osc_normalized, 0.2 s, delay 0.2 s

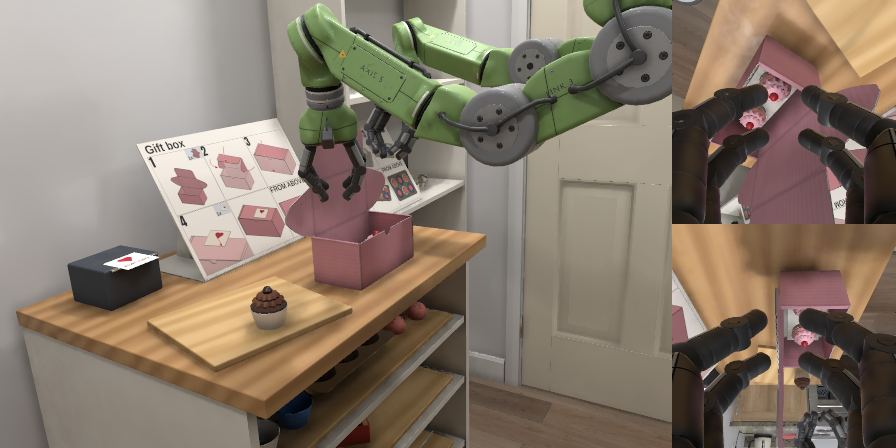R 568 -153 204, 1 43 -90, -100 -2 -2, 22, tips 18 -19 147, 18 19 146, -18 19 146, -18 -19 146. L 492 150 194, 12 -24 -96, 84 54 -3, 22, tips 19 19 147, 18 -19 147, -18 -19 146, -18 20 146. Base. Camera -92 948 414, 57 -77 -28, -81 -58 -6

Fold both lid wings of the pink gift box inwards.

[0.001, 0.040, -0.067, 0.004, 0.011, 0.006, 0.66, 0.000, 0.000, 0.000, 0.000, 0.000, 0.000, 0.000, 0.000, 0.000, 0.000, 0.000, 0.000, 0.219, 0.084, 0.009, -0.092, -0.033, -0.292, 0.65, 0.000, 0.000, 0.000, 0.000, 0.000, 0.000, 0.000, 0.000, 0.000, 0.000, 0.000, 0.000, 0.000, 0.000, 0.000]
